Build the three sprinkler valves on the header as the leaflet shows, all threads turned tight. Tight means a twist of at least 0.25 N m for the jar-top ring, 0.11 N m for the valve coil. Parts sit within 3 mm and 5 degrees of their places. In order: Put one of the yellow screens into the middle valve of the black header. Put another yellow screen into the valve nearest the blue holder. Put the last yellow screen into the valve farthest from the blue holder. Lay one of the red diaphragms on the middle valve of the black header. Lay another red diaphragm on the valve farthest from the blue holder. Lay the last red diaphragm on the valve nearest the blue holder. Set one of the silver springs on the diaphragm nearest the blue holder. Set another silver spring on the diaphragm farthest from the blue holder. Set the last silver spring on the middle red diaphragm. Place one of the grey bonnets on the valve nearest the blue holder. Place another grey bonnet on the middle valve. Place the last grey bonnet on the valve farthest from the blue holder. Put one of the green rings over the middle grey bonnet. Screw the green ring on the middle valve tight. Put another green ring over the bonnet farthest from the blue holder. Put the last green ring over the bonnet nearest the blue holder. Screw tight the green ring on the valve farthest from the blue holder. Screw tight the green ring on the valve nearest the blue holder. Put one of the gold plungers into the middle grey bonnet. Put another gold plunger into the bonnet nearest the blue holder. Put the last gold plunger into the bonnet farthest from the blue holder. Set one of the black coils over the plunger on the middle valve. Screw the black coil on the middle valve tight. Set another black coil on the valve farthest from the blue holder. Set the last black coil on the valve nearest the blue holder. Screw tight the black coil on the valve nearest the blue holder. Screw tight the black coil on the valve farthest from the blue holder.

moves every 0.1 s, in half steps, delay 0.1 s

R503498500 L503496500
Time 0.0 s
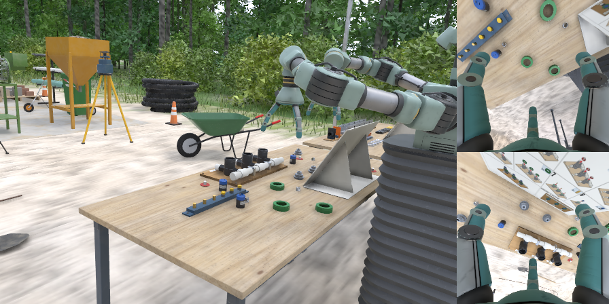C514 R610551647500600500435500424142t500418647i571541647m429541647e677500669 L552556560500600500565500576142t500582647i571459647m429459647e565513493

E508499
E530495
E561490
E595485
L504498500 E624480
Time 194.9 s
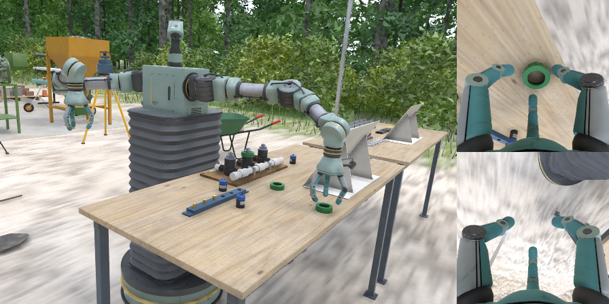C514 R339577634500600500568500426071t500457646i538522647m462522647e302538690 L590611546500600500575500433070t500543646i537479646m463479646e560528605

L487518490
L491524495
L494526497
L498524500t500496500i497502500m504502500
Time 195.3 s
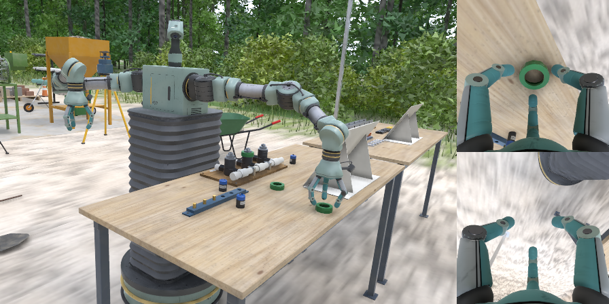C514 R339577634500600500568500426071t500457646i538522647m462522647e302538690 L588614544500600500575500433070t500543646i537479646m463479646e559529603

L500518502t500490500i496502500
L499510504t500495500m504502500
L500504502t500495500i496502500m504502500
Li496502500m504502500
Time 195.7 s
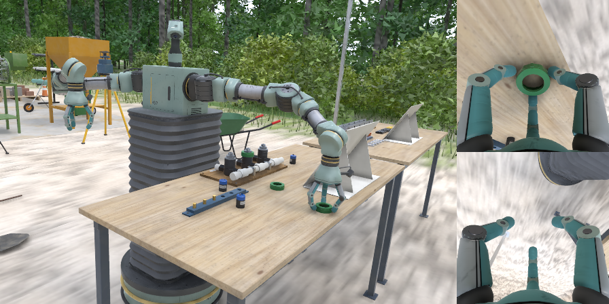C514 R339577634500600500568500426071t500457646i538522647m462522647e302538690 L588618544500600500575500433060t500536646i534480646m466481647e558531601

L500498502i496502500m504502500
Lt500495499i494503499m506504498
Lt500485495i482511494m519511493
L499496504t500476491i472516487m529517486
L499488504t500480493i476514489m525515489e501502506
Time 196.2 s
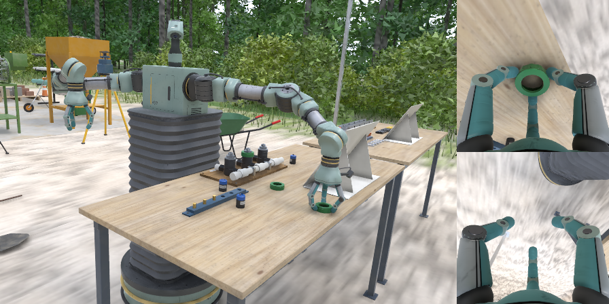C514 R339577634500600500568500426071t500457646i538522647m462522647e302538690 L588619544500600500575500433053t500533646i530483646m470482646e558531601

L499474504t500484494i479512491m521513491
L500450502t500486495i482510493m518511493
L500428502t500488496i484509494m517510494
L499406504i485508495m516509495
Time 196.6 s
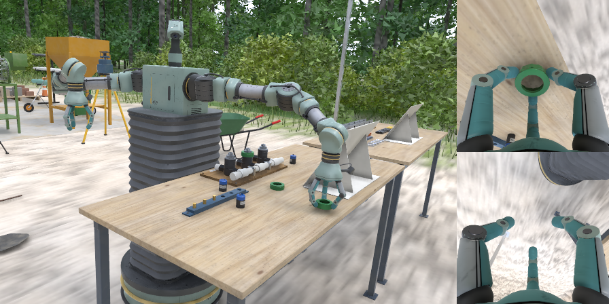C514 R339577634500600500568500426071t500457646i538522647m462522647e302538690 L588614544500600500575500433052t500533646i530483646m470483646e559530602

L497388504t500489497m515509495
L497374504i486508495
L497362504e502448516
L500356502m515508495e495444509
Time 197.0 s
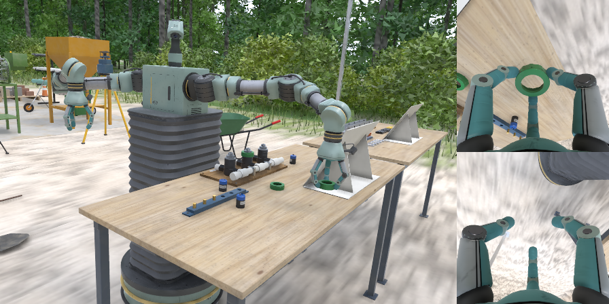C514 R339577634500600500568500426071t500457646i538522647m462522647e302538690 L588595544500600500575500433053t500533646i530483646m470483646e560522607

L500352502i486507496e490440503
L500356502i487507496m514508496e485440494
L499358504t500489497
L499370504
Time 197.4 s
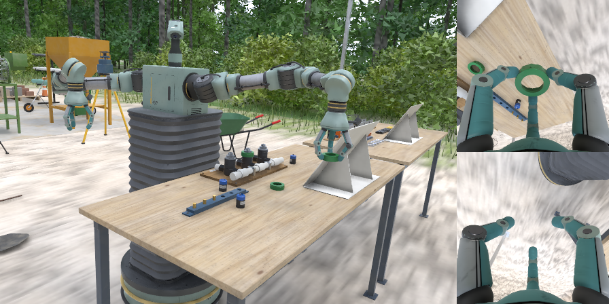C514 R339577634500600500568500426071t500457646i538522647m462522647e302538690 L588570544500600500575500433053t500533646i530483646m470482646e559511608

L499382504
L499400504
L498420502
L500448502t500490497i488507496m513508496
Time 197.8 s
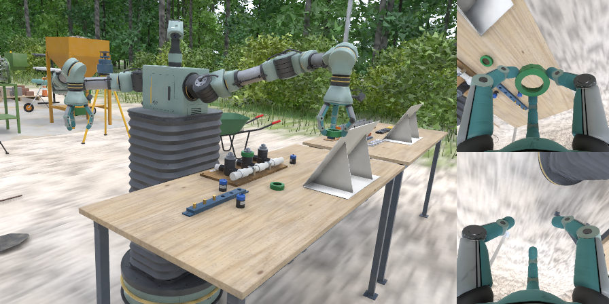C514 R339577634500600500568500426071t500457646i538522647m462522647e302538690 L588550544500600500575500433053t500533646i530483646m470482646e555501606

L500472502
L499488504i488506496
hold
hold
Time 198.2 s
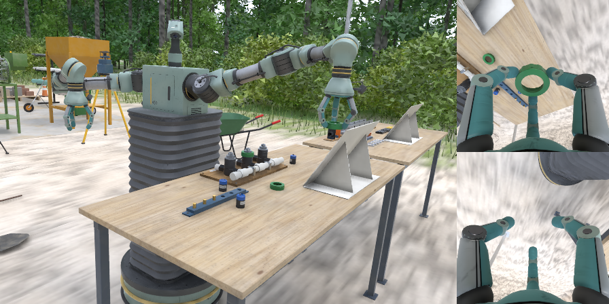C514 R339577634500600500568500426071t500457646i538522647m462522647e302538690 L588545544500600500575500433053t500533646i530482646m469483646e553497604

hold
hold
B499499505
B498498514
B497496526
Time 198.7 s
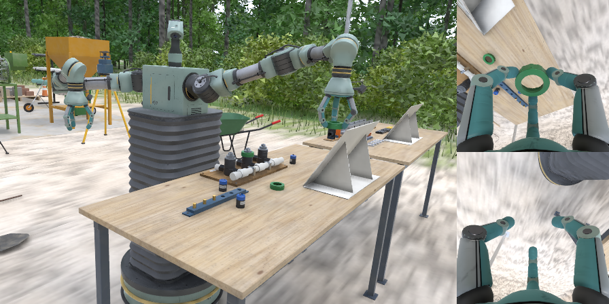C514 R339577633500600500568500427071t500457646i538522647m462522647e302538689 L588545544500600500575500434053t500533646i530482646m469483646e553497604

B496494536
B495493546
B494492554
B493490562
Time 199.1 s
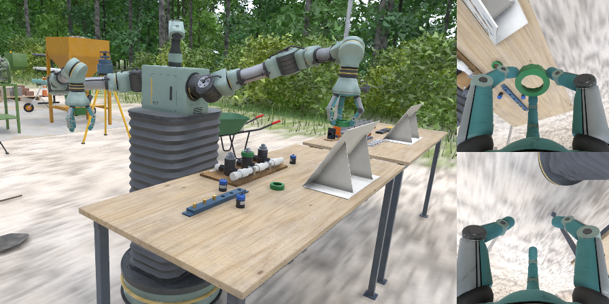C514 R344577627500600500575500434071t500457646i538522647m462522647e301538678 L601545562500600500581500441053t500533646i530482646m469483646e559497618

B492489569
B492488575
B492487579
B491487582
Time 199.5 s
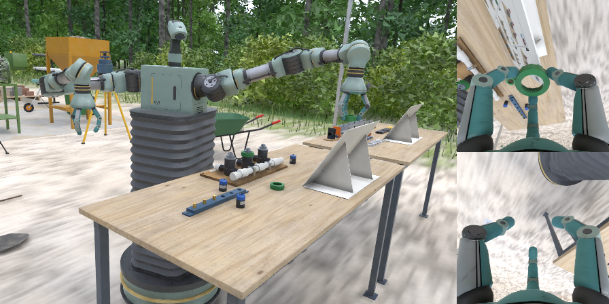C514 R355577614500600500586500449071t500457646i538522647m462522647e303538657 L620545601500600500591500458053t500533646i530482646m469483646e568497648

B491487583
B491487583
Li488507496m514507496 B491487581
B491488578
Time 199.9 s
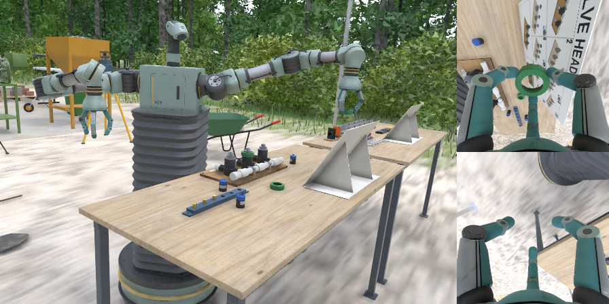C514 R372577602500600500596500471071t500457646i538522647m462522647e311538631 L632545653500600500598500481053t500533646i530482646m469483646e571497686

B492488573
B493489568
B493490561
B494492553
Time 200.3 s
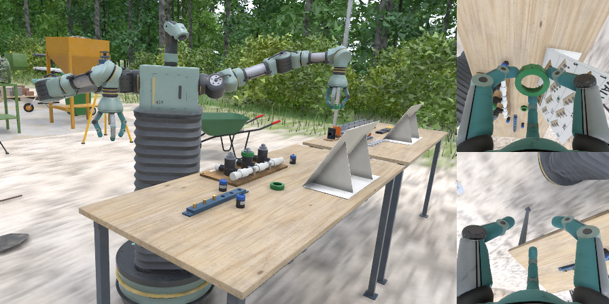C514 R389577595500600500600500493071t500457646i538522647m462522647e323538610 L632545700500600500600500503053t500533646i530483646m470482646e565497720

B495493544
B497495534
B497496523
B498498513
